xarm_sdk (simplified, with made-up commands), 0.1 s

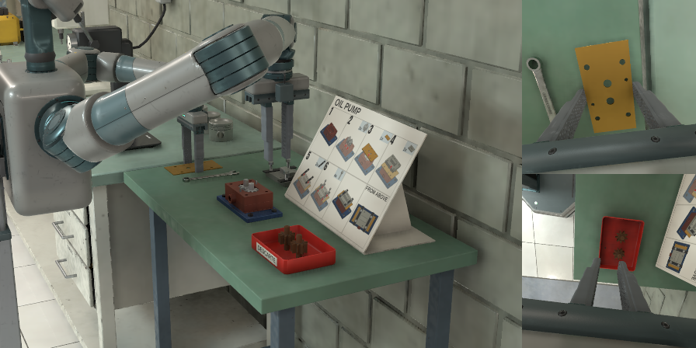R 480 -301 244, 0 0 -100, 100 0 0, 30. L 536 398 12, 0 0 -100, -4 100 0, 80. Camera -249 -1834 756, 39 87 -31, 91 -41 0
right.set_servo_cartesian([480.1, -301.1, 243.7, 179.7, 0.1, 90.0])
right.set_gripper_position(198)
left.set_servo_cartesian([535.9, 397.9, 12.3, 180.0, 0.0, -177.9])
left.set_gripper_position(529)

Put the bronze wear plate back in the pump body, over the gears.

right.set_servo_cartesian([480.3, -300.9, 243.8, 179.8, 0.0, 90.1])
left.set_servo_cartesian([535.9, 397.3, 17.2, 180.0, -0.1, -177.6])
left.set_gripper_position(464)
